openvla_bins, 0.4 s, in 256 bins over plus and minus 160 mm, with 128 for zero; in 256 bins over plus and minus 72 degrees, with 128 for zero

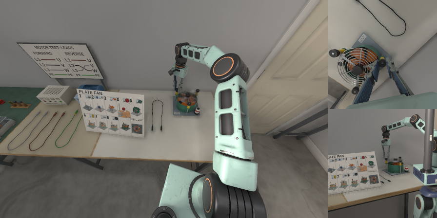R 102 -160 834, -1 62 78, -82 -45 35, 25. Base. Camera 710, 0 -62 -79

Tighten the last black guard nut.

128 129 128 128 184 198 28 128 128 128
